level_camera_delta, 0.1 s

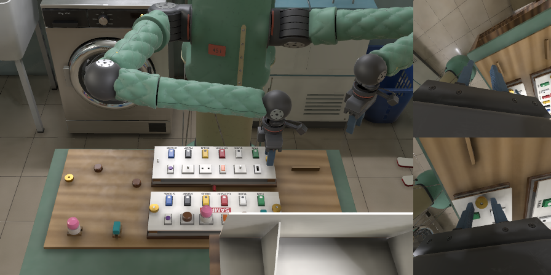R 215 1156 1155, 0 100 0, 2 0 -100, 38. L 468 1053 1190, 0 100 0, -65 0 -76, 38. Base. Camera 1232, 1 68 73, 100 -2 0

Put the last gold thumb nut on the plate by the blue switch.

R476485499500498500500 L500500500 B500500500
